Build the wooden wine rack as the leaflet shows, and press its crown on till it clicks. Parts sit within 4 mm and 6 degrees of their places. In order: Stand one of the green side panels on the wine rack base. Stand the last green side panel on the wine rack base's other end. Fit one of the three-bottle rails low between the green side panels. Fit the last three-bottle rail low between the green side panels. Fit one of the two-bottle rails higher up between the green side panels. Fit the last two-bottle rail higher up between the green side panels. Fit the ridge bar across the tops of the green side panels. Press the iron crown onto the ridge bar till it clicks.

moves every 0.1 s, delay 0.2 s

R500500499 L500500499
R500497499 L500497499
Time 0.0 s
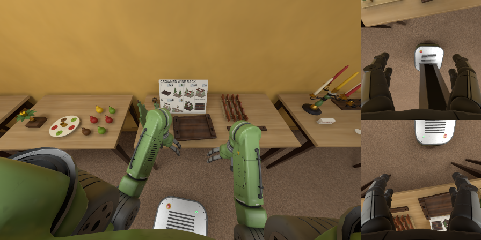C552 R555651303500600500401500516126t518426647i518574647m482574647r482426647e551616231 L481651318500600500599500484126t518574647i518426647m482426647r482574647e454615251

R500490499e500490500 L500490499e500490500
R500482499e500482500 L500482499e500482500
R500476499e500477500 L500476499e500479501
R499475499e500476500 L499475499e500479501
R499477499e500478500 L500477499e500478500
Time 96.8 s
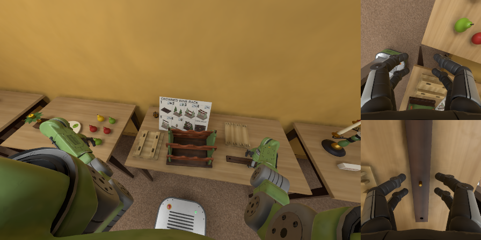C553 R629723327501600500485500401060t519462646i518538647m482538647r482462646e584627273 L359677326500600500485500599051t518533647i518466647m482466647r482534647e419624278

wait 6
R500500500
R500502501
R500504501501500501500
R501505500
R501505499t500501500i500499500
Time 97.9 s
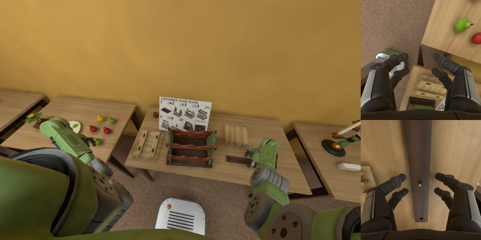C553 R629723327501600500485500401060t519462646i518538647m482538647r482462646e584628273 L359677326500600500485500599051t518533647i518466647m482466647r482534647e419624278

R500505499t500513498i500481496m500482497r500518497
R500503500t500502500i500498500m500498500r500502500
R500503499t500509499i500487498m500487498r500513498
R500502499t500497501i500506501m500505501r500495501
R500502499r500496501
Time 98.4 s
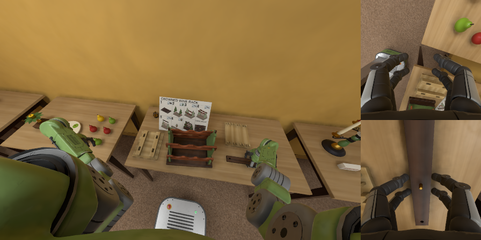C553 R629726327500600500485500401043t519469645i518528645m482529645r482471645e585627274 L359677326500600500485500599051t518533647i518466647m482466647r482534647e419624278

R500503499t500496501i500507501m500506501r500494501
R500502499i500503501r500497501
R500503498r500499500
R500500499
hold
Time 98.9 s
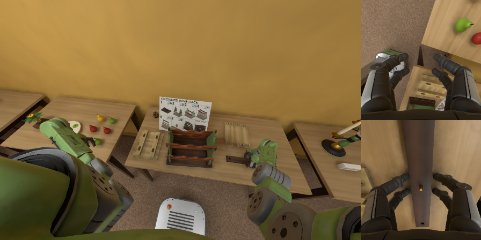C553 R629727327500600500485500401051t519466647i518533646m482533646r482466646e586627275 L359677326500600500485500599051t518533647i518466647m482466647r482534647e419624278

hold
Ri500502500
R500500498m500499500
hold
Rt500505500i500496500m500495500r500505500
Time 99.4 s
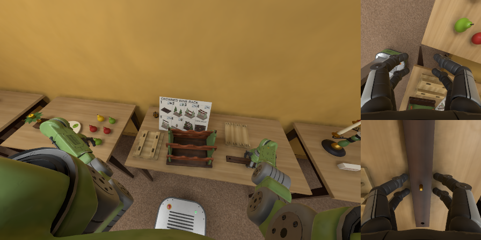C553 R629727327500600500485500401052t519466647i518534646m482534646r482466646e586627275 L359677326500600500485500599051t518533647i518466647m482466647r482534647e419624278

hold
R500501499t500505500i500495500m500495500r500505500
Rt500505500i500495500m500495500r500505500
R500501499500500500500t500500499m500495500r500505500
Rt500499500i500495500m500499500r500505500
